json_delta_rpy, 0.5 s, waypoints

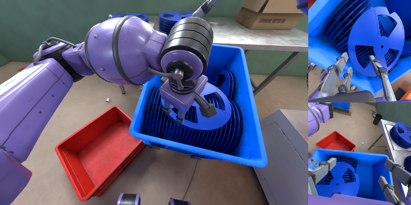R 699 -85 992, 23 61 -76, 97 -22 11, 128. L 496 -71 750, 27 -18 -94, 75 -58 33, 64. Camera 262 7 1060, 62 6 -78, 9 -100 0

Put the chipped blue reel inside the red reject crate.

{"right": {"position": {"x": -0.1, "y": 0.0, "z": 0.1}}, "left": {"position": {"x": -8.4, "y": 3.3, "z": -55.9}, "rotation": {"roll": -1.1, "pitch": 1.3, "yaw": 0.0}}}
